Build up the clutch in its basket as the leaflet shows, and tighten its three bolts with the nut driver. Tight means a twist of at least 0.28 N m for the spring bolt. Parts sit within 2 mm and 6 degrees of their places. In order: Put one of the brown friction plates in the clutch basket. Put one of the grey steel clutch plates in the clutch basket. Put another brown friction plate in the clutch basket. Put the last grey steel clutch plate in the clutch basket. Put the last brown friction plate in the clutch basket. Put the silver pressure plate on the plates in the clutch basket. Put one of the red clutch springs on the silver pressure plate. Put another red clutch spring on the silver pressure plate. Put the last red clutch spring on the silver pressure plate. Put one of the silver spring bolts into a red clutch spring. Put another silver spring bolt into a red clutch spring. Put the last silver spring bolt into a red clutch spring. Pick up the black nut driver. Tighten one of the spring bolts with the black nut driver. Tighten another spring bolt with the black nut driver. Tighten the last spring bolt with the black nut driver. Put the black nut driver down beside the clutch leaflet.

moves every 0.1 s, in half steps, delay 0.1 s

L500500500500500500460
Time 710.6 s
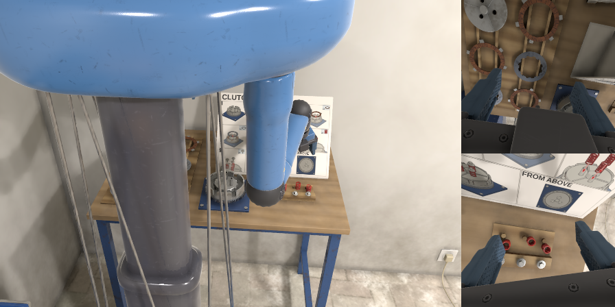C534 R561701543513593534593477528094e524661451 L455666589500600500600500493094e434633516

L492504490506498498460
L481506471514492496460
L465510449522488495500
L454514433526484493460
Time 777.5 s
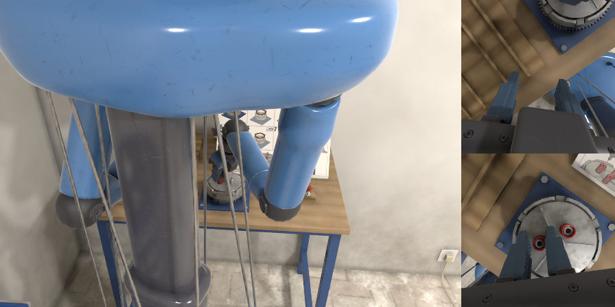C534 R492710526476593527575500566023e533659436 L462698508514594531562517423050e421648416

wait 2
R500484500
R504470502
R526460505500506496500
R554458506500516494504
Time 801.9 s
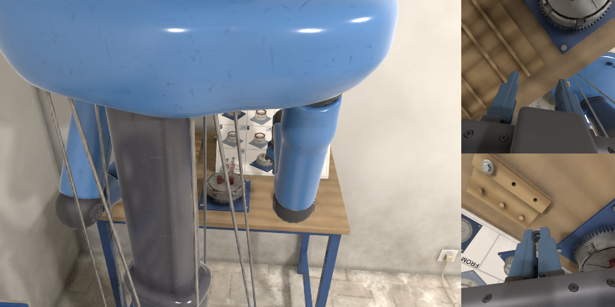C534 R541705526499597523435517426009e540659434 L462698507514594531562517423050e421648416

R434486502511406476500
R432488502507404476500
R432490500503404476500
R432492498499406474500
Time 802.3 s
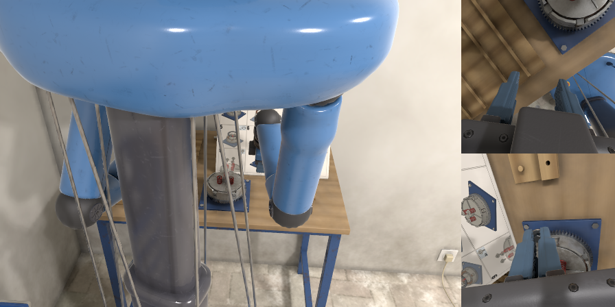C534 R526702527497595530504530405009e537660432 L462698508513594531562517423050e421648416

R434494498495406474500
R436496498489404476500
R436498496485404478500
R436498494483406479500
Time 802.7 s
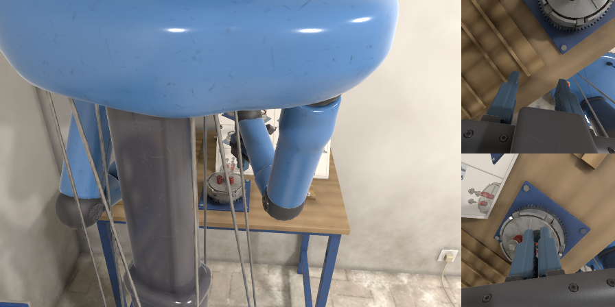C534 R511700527496597523572519433009e534658438 L462698508513594531562517423050e421648416

R438500494480408483500
R442506494478412487500
R456514495482432493500
R472518495488456498500
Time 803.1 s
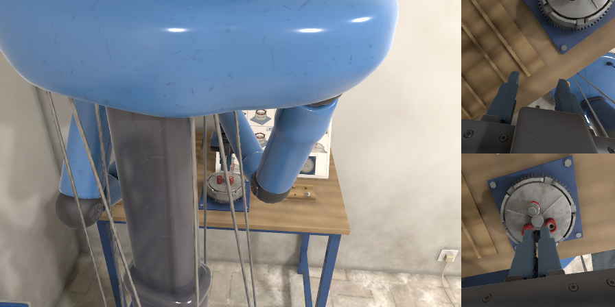C534 R497701525499600506600501495009e527654449 L462698508513594531562517423050e421648416

R488512498494478500500
hold
R500498500
hold
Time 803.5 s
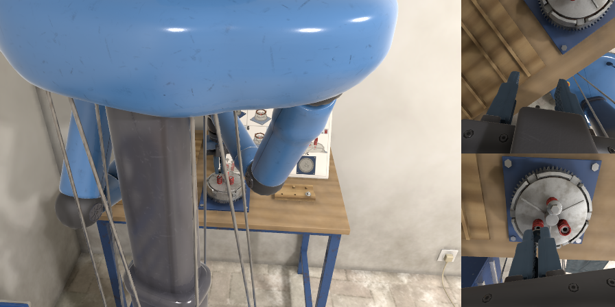C534 R493704525499600500599501516009e524653452 L462698508514594531562517423050e421648416

hold
R500506500
R500512500
R500512498
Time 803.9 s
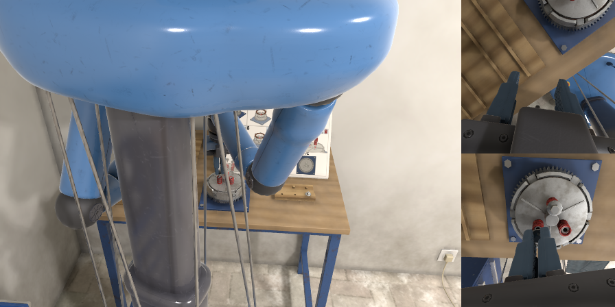C534 R493704525499600500599501515009e525653452 L462698508514594531562517423050e421648416

R500510498
R500506500
hold
hold
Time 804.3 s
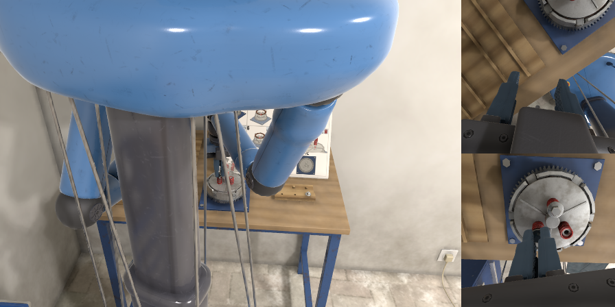C534 R493706525499600500599501515009e525653451 L462698508513594531562517423050e421648416

hold
R500504500
R500510500500506498500
R500508500500546498500
R500502500500588500500
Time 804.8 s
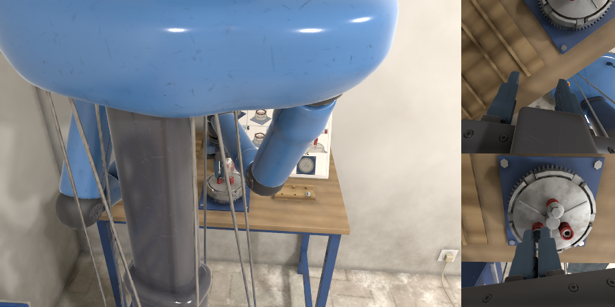C534 R493707525500600500600500509009e525653451 L462698508513594531562517423050e421648416

R500502500500604500500
R500502500500606500500
R500502500500608500500
R500502500500608500500
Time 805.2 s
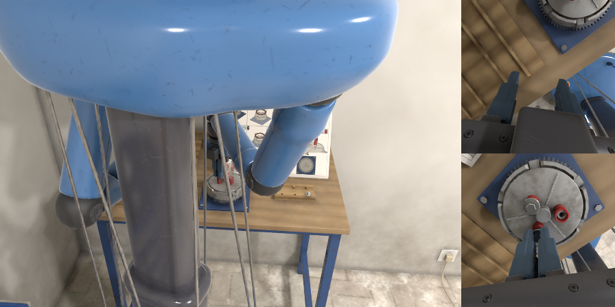C534 R493707525500600500577500436009e524653451 L462698508514594531562517423050e421648416

R500502500500610500500
R500502500500610500500
R500502500500608500500
R500502500500608500500
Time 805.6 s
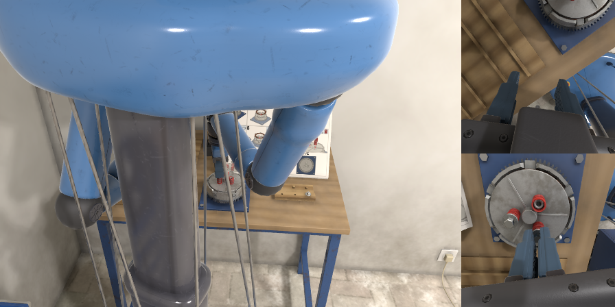C534 R493708525500600500504500400009e524653452 L462698508514594531562517423050e421648416

R502502500500608500500
R502502498500608500500
R502502498500608500500
R500502498500608500500
